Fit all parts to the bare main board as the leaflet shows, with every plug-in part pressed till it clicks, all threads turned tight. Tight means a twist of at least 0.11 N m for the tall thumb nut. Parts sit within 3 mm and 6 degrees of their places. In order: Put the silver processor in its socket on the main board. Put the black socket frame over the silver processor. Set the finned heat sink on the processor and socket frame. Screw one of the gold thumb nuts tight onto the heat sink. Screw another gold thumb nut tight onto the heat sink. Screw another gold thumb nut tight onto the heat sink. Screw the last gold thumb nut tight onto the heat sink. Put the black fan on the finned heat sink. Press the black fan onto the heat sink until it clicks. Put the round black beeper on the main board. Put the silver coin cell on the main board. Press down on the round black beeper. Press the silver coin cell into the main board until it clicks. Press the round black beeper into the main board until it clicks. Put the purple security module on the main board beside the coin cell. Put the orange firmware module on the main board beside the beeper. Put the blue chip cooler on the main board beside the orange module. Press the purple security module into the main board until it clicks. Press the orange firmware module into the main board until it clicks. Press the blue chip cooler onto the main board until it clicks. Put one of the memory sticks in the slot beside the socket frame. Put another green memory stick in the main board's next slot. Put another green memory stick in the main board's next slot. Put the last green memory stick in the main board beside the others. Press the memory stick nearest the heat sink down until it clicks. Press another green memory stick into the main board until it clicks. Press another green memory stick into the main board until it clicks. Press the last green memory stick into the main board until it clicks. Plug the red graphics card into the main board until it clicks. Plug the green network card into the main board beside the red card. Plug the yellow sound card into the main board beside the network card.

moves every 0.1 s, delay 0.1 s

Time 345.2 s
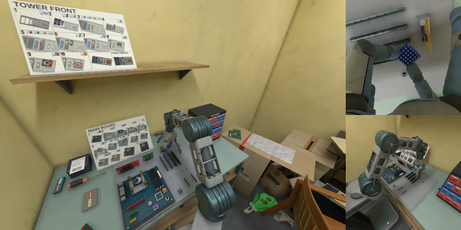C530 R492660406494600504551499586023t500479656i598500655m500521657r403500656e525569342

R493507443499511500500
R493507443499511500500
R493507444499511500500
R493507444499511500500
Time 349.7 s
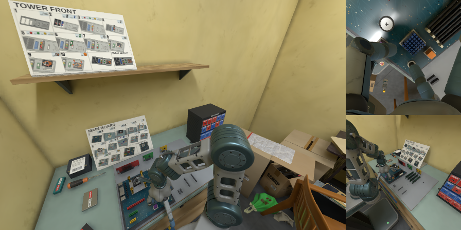C530 R484671330497600509587499550036t500472657i624500638m500528657r376500638e538558307

R497489506496500499500
R496485508494500498500
R495486508494500497500
R497490506496500498500
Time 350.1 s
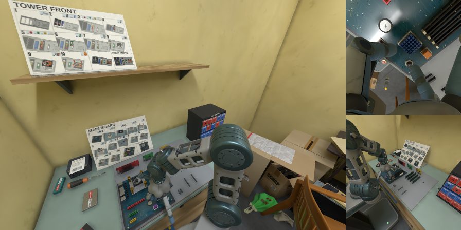C530 R483666332498600503587500550036t500472657i624500638m500528657r376500638e538558308

R498496503498500499500
hold
hold
hold
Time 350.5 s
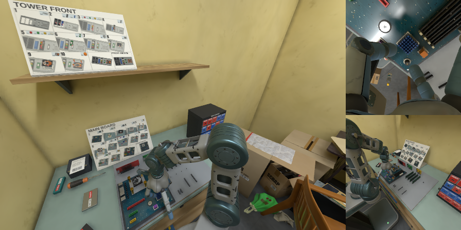C530 R482664333500600500587500550036t500472657i624500638m500528657r376500638e537558309

Rt500504501i495500505m500500501r505500505
Rt500517500i471500520m500498504r523500517
Rt500538495i436500530m500504509r565500530
Rt500550485i423500526m500498509r579500527
Rt500540484i430500513r573500515
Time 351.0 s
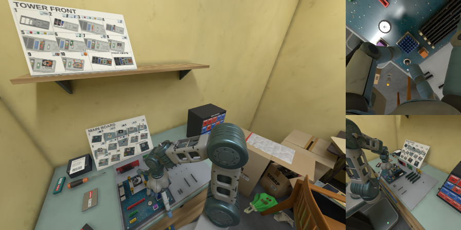C530 R482664333500600500587500550014t500497657i588500661m500529663r410500660e537558309

Ri456500503
Rt500509494m500498500
Rt500506496i487500498m500494498r513500498
Rt500499501i484500491m500490492r513500492
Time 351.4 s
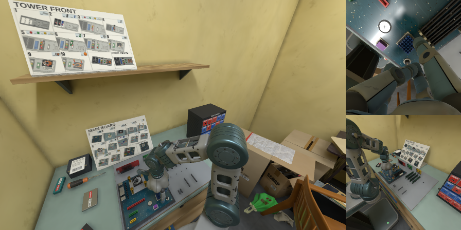C530 R482664333500600500587500550000t500521648i533500669m500532668r467500669e537558309

Rt500488506i488500477m500486477r512500476
Rt500480509i494500461m500490461r508500462
Rt500482508i501500465m500492462r502500465
Rt500487506i503500475m500489469r497500475
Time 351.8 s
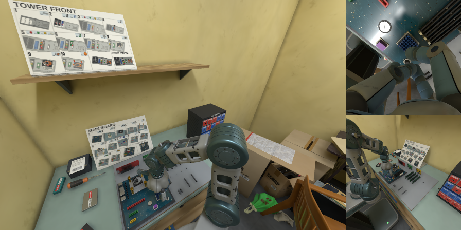C530 R482664333500600500587500550000t500510653i518500644m500526648r482500643e537558309

Rt500492502i500500487m500500490r500500487
Ri501500494m500502496r498500494
Rt500497501m500502498
R498501495t500499501m500500497
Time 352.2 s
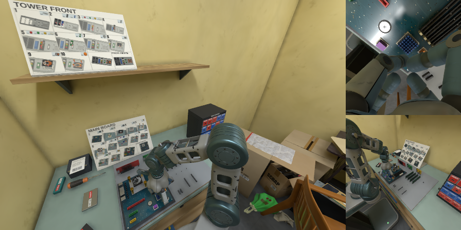C530 R482664333500600500587500550003t500500657i519500625m500522627r481500625e537558309

R495502488t500501501i501500500m500499498
R492503481
R490504477
R491507480
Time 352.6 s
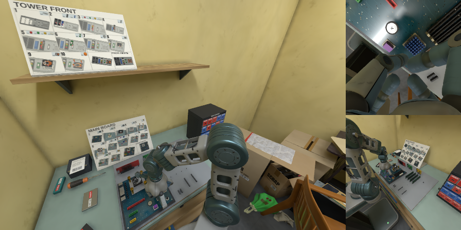C530 R480665327500600500587500550002t500500658i520500624m500521625r480500624e536558309

R495510489
R498509496
hold
hold
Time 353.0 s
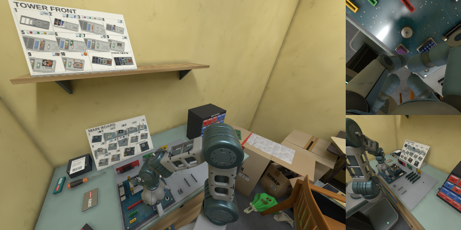C530 R478669323500600500587500550002t500500658i520500624m500521625r480500624e533559309

hold
R500503499
R499506499
R499507499
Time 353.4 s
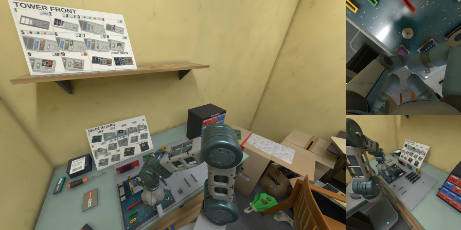C530 R478670323500600500587500550002t500500658i520500624m500521625r480500624e532559310

R500506500
R500504500
R499504500
R499505500
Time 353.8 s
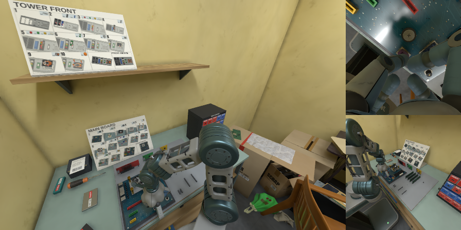C530 R477672323500600500587500550001t500502657i520500624m500521625r480500624e530559310

R499508500
R500510500t500497501
R501512501
R503514502t500493503
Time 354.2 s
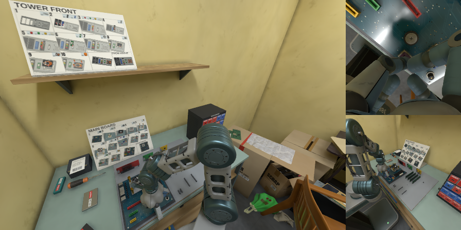C530 R476673322499600500586501550000t500507653i520500624m500521625r480500624e529559311

R504515502
Rt500490506
Rt500488508
R506508504t500486509
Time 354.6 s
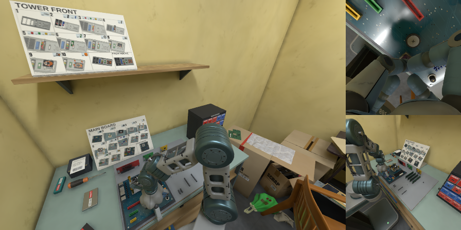C530 R476674322499600500586501550000t500509651i520500624m500521625r480500624e528560311

R506504504t500485509
R505501503t500485509
R504498502t500486508
R502495501t500487507
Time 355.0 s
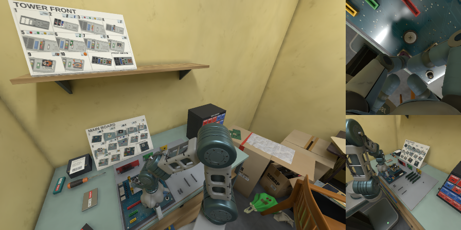C530 R477672323500600500587500550001t500501657i520500624m500521625r480500624e530559310

R501494502t500487506
R505494511
R512495524t500504498
R519495536t500510496
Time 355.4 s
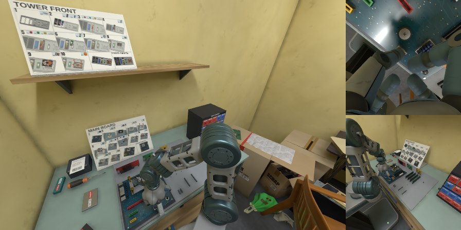C530 R479670326500600500587500550013t500489663i520500624m500521625r480500624e532559310

R521495543t500510495
R519498537t500506497
R514500526
R507500513
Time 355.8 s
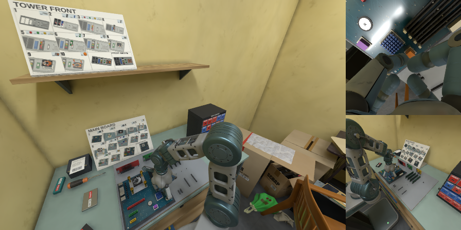C530 R488669342499600500587501550003t500500658i520500624m500521625r480500624e536559312

R502500504
hold
hold
hold
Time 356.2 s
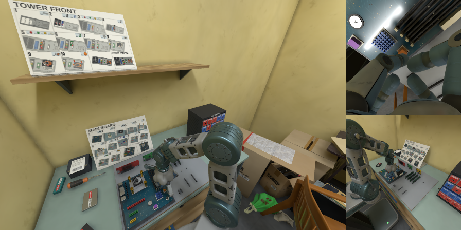C530 R488669344500600500587500550002t500500658i520500624m500521625r480500624e536559312

R499504500
R499508500
R500508500
R500506499
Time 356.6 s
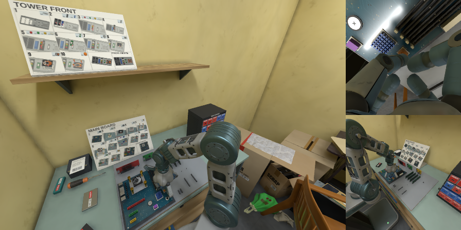C530 R488671343500600500587500550002t500500658i520500624m500521625r480500624e534559313

R500504499
R499504500
R499506500
R499508500
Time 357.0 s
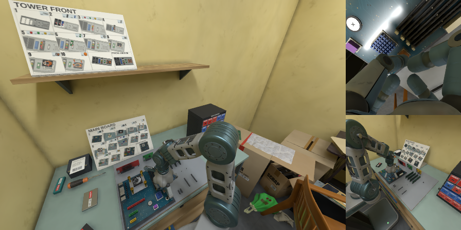C530 R488672343500600500587500550000t500503656i520500624m500521625r480500624e533560314

R500511500t500497502
R501513501
R502514502
R504516502t500492505
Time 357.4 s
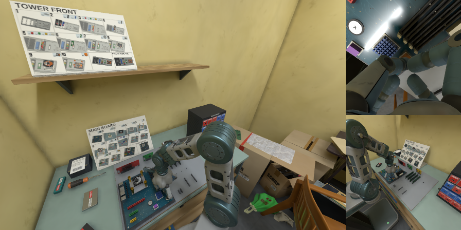C530 R487673343499600500586501550000t500508653i520500624m500521625r480500624e532560315

hold
Rt500489507
R506510504t500488508
R506505504t500486508
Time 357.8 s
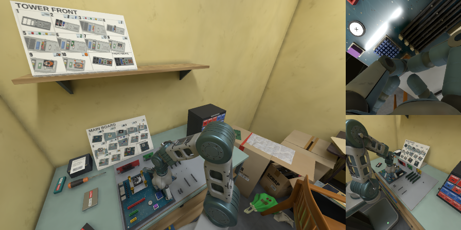C530 R486673343499600501586500550000t500509652i520500624m500521625r480500624e532560315

R505502504t500486508
R504499503t500484509
R502496501t500485508
R499494499t500486507
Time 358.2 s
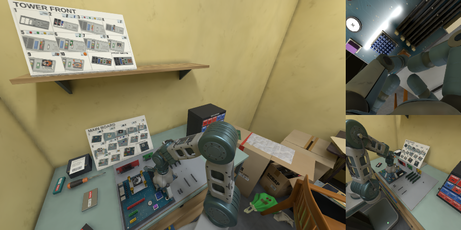C530 R488672343500600500587500550002t500500658i520500624m500521625r480500624e533559314

R491493492t500489505
R485493486t500503498
R484495484t500510495
R485497486t500511494
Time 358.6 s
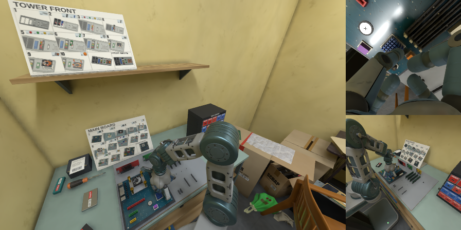C530 R483669339500600500587500550009t500493661i520500624m500521625r480500624e533559312

R492498492
hold
hold
Rt500501500
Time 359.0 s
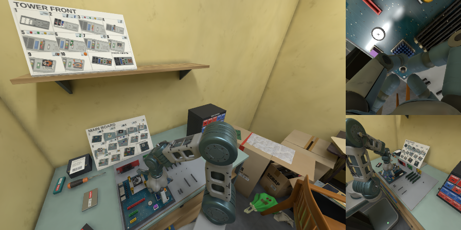C530 R481668336500600500587500550003t500499658i520500624m500521625r480500624e533559312

R500501500
R500504500
R499507500
R499507500
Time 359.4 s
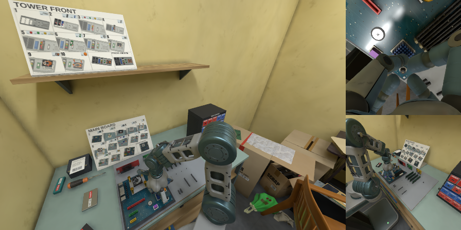C530 R481670336500600500587500550002t500500658i520500624m500521625r480500624e532559313

R500506500
R500505500
R500504500
R499506500
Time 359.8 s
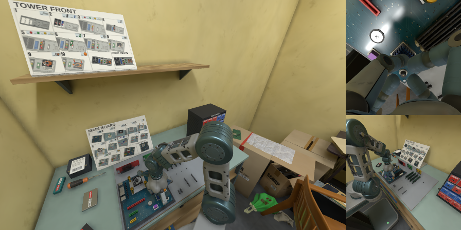C530 R481672336500600500587500550001t500501657i520500624m500521625r480500624e530559313

R499509500t500498501
R500511500
R502513501t500494503
R502515502e492506502
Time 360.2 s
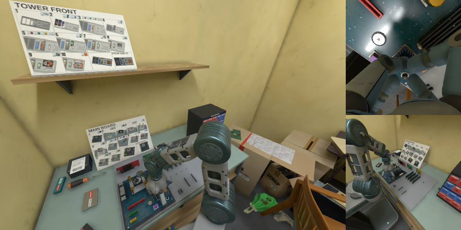C530 R479673336499600500586501550000t500506654i520500624m500521625r480500624e529560314

R503516503t500490506
R505515503t500488508
Rt500486509
R506510504t500484509
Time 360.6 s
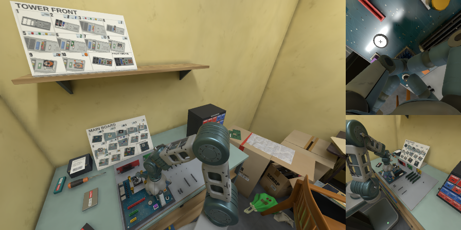C530 R479673336499600500586501550000t500509652i520500624m500521625r480500624e529560314

R506506504t500484509
R505503503t500483509
R503500502t500484509
R502497501
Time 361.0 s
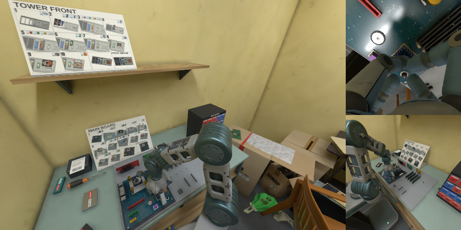C530 R481672336500600500587500550001t500501657i520500624m500521625r480500624e530560313

R500494500t500487506
R499491500t500489505
R499488502t500500499
R503489511t500509496
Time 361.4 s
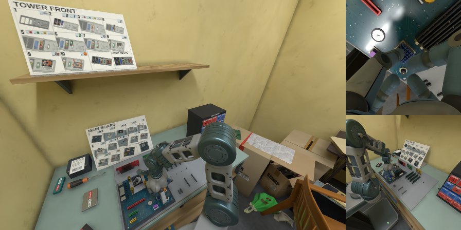C530 R481668337500600500587500550014t500488663i520500624m500521625r480500624e533559312

R508492522t500510495
R511496530t500508496
R512498531
R509498526
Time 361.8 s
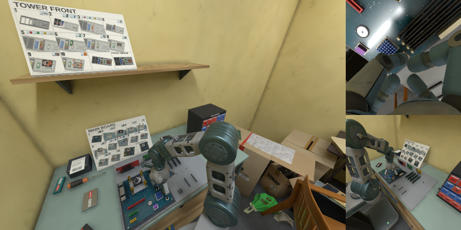C530 R485666348500600500587500550003t500499658i520500624m500521625r480500624e534559314

R507499519
R504500510
R501500503
hold
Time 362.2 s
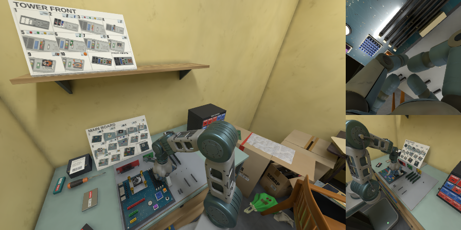C530 R487665353500600500587500550003t500500658i520500624m500521625r479500624e534560315

hold
Ri501500501r499500501
Rt500487505i511500514m500506511r489500514
Rt500456510i543500531m500528529r456500531
Rt500428506i579500525m500555534r421500526
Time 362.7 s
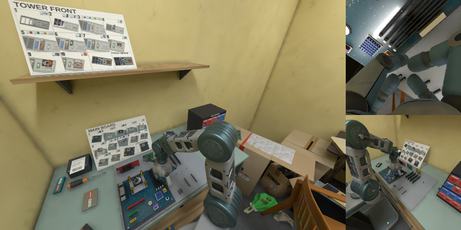C530 R487665353500600500587500550011t500493660i525500631m500524630r475500631e534560315

Rt500425496i588500505m500565522r410500503
Rt500447491i568500487r437500490
Rt500472491i537500483m500528498r466500485
Rr488500492
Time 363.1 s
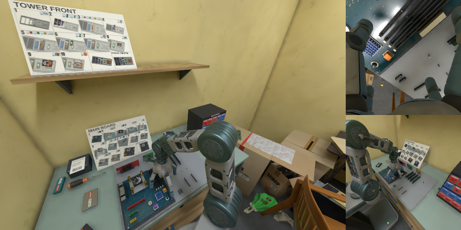C530 R487665353500600500587500550155t500413660i614500646m500587659r387500646e534560315

Ri506500494r493500494
Rt500506500i504500495m500498499r494500494
Rt500510500i504500496m500498499r495500494
Rt500511500m500498499
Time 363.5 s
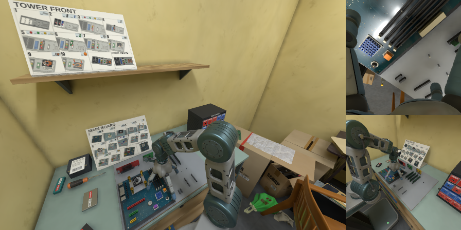C530 R487665353500600500587500550160t500410658i624500638m500592657r377500639e534560315

Rm500494500
Rm500493501
Rm500492501
Rm500494500
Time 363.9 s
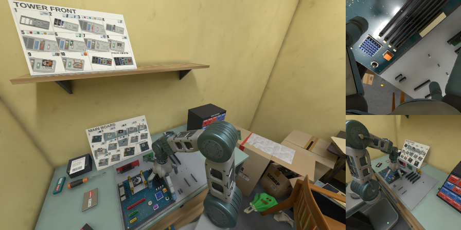C530 R487665353500600500587500550148t500419658i626500636m500586657r374500636e534560315

Rm500496500
hold
hold
R504500511500491501500
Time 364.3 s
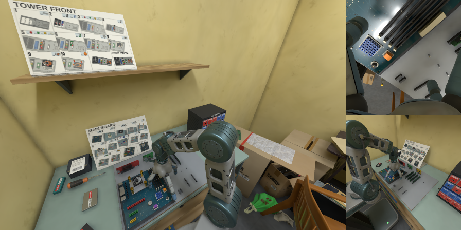C530 R487665353500600500587500550143t500419658i626500636m500581657r374500636e533560315

R508499523499481502500
R513498535499471502500
R516498542499465503500
R517498546500462504500
